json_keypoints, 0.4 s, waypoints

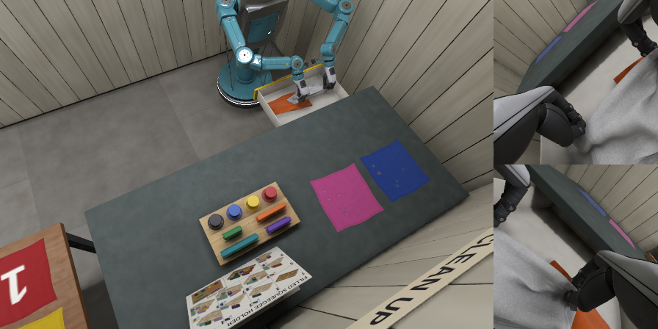R 656 -15 734, -1 0 -100, 100 0 -1, 0, tips 16 32 124, 21 46 124, 5 46 125. L 654 171 735, 0 0 -100, -100 1 0, 0, tips 14 -38 122, 21 -44 123, 4 -48 124. Base. Camera 1366 -852 2016, -34 25 -91, 48 87 6
{"right": {"points": [657.0, -15.3, 854.5, 646.3, -15.0, 734.5, 666.3, -15.0, 734.4], "thumb": [16.0, 32.2, 123.9], "index": [20.7, 45.7, 124.1], "middle": [4.9, 46.0, 124.7]}, "left": {"points": [654.4, 171.1, 854.9, 643.8, 170.9, 734.9, 663.8, 170.7, 734.8], "thumb": [14.1, -37.7, 122.1], "index": [20.6, -43.8, 123.2], "middle": [3.8, -48.2, 123.7]}, "base": [0.0, 0.0, 0.000]}

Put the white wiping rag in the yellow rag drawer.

{"right": {"points": [673.8, -15.5, 838.1, 663.2, -15.1, 718.1, 683.2, -15.1, 718.0], "thumb": [18.5, 64.9, 109.6], "index": [18.4, 26.8, 113.5], "middle": [5.0, 35.9, 118.5]}, "left": {"points": [671.9, 171.0, 832.9, 661.6, 171.0, 712.9, 681.6, 170.7, 712.8], "thumb": [18.7, -62.5, 110.8], "index": [18.5, -27.8, 113.8], "middle": [4.9, -40.9, 119.1]}, "base": [0.1, 0.0, 0.000]}
